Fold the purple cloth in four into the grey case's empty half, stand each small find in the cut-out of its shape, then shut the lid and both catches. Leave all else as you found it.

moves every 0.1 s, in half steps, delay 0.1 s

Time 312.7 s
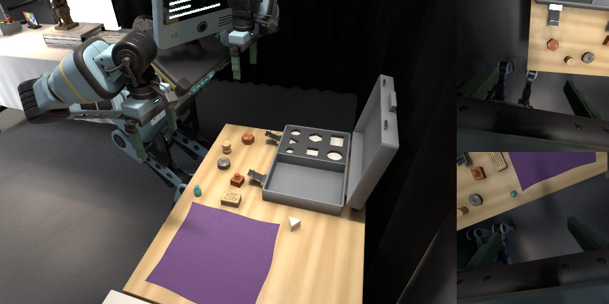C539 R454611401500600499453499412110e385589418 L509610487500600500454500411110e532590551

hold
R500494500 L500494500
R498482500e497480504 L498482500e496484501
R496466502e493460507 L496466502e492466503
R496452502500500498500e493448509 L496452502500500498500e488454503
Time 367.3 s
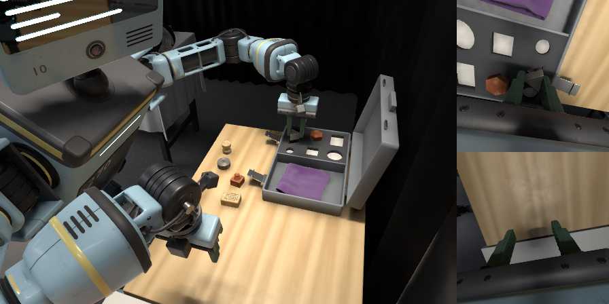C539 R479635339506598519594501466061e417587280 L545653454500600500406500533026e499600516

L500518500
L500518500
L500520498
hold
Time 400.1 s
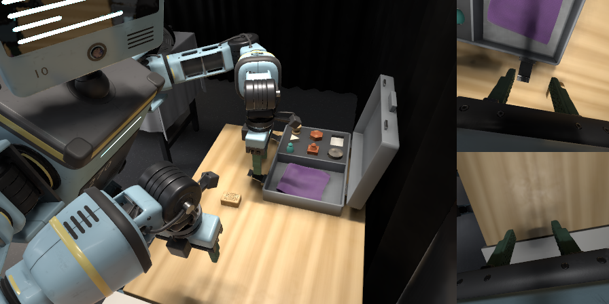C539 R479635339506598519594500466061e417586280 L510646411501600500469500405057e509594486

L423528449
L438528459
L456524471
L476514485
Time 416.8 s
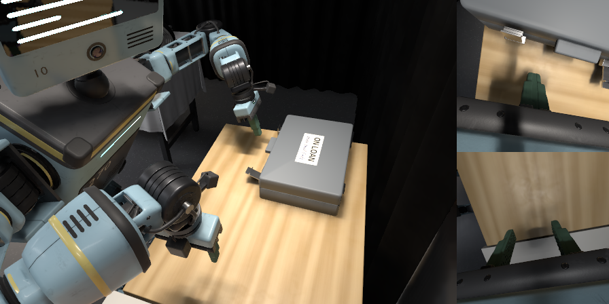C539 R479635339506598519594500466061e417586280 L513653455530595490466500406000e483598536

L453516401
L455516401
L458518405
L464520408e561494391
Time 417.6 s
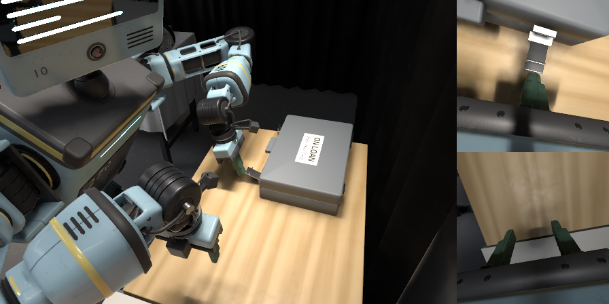C539 R479635339506598519594501466061e417587280 L503662421529595490466500406000e506595500

L542474485
L541466487
L539470489
L539476487
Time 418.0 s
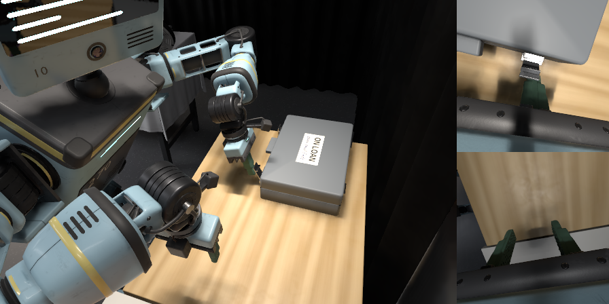C539 R479635339506598519594501466061e417587280 L511656418529595490466500406000e506593499

L525486493
hold
hold
hold
L491482505e495482507
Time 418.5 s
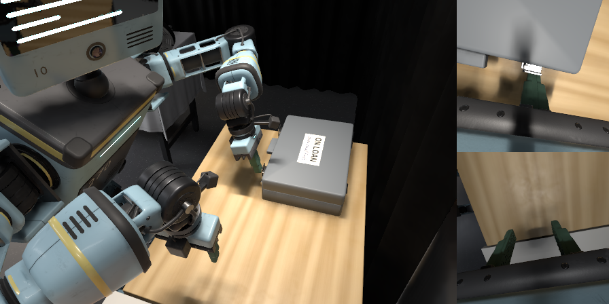C539 R479635339506598519594500466061e417587280 L514654417528595490466500406000e506592499

L474462515500500498523
L463444529502500504500
L469430540503500510540
L478420551504500516539
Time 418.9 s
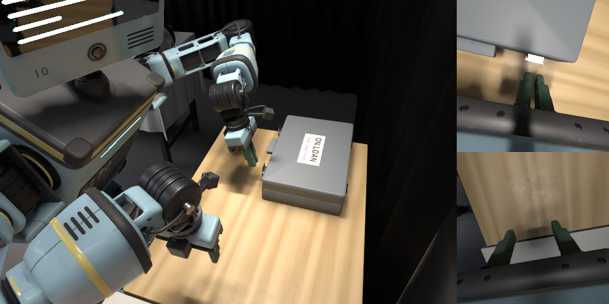C539 R479635339506598519594501466061e417587280 L509645421527596491466500406022e503586504

L487418554506500517540
L492430545506500515526e474470536
L494448533503500512500
L496472519
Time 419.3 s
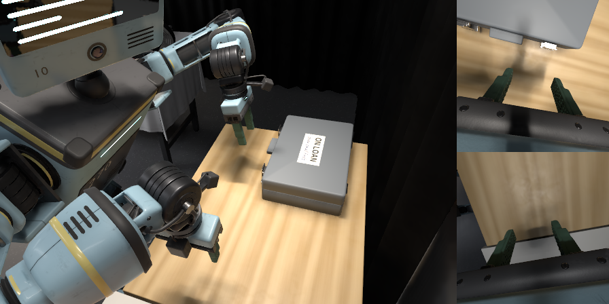C539 R479635339506598519594501466061e417587280 L506629431517598494466500406069e498581512

L499492506502500502500
hold
hold
hold
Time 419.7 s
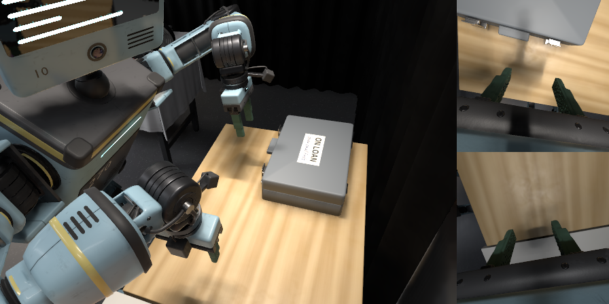C539 R479635339506598519594501466061e417587280 L506627433515599495466500406069e497580512

hold
hold
hold
hold
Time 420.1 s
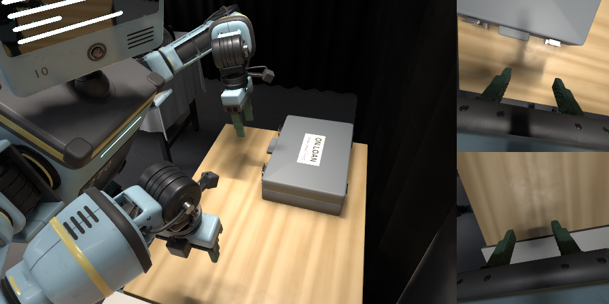C539 R479635339506598519594501466061e417587280 L506627433515599495466500406069e497580512

hold
hold
hold
hold
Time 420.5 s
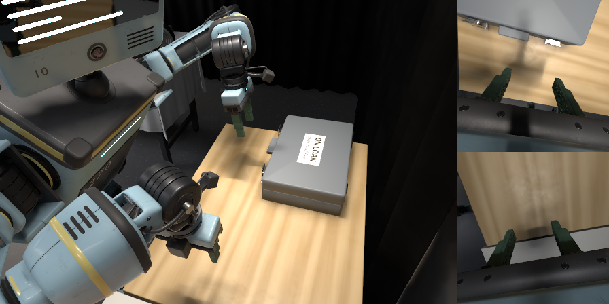C539 R479635339506598519594501466061e417587280 L506627433515599495466500406069e497580512

done
